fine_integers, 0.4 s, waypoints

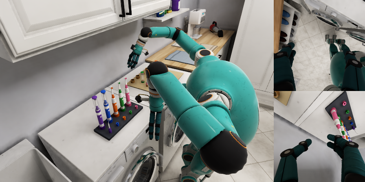R 520 -191 293, 48 25 -84, -50 87 -2, 41, tips 0 -30 146, 12 29 147, -12 29 146. L 246 312 277, 0 1 -100, 0 -100 -1, 126, tips 0 75 145, 12 -74 147, -12 -74 147. Base. Camera 161 804 772, 26 -79 -55, -96 -26 -7
52029,-19118,29301,-6766,24921,1656,4131,0,-2969,14579,1152,2881,14668,-1151,2863,14633,24588,31190,27696,-31338,-42,4,12610,0,7514,14545,1152,-7408,14654,-1151,-7408,14653,0,0,0

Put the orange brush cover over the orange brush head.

50078,-34159,26950,-6854,24743,1714,4108,0,-2894,14574,1152,2811,14660,-1151,2792,14624,24581,31210,27707,-31325,-37,-3,12610,0,7515,14544,1151,-7408,14653,-1151,-7408,14653,6,14,-1
